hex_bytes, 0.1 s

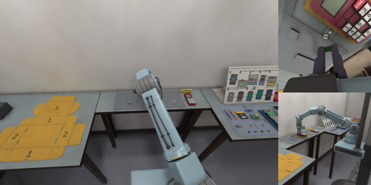R 42 670 698, 0 100 0, 78 -1 -63, 13. Camera 1535, 0 68 73, 100 0 0

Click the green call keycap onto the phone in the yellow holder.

84387A8117FB7FA5D0F36
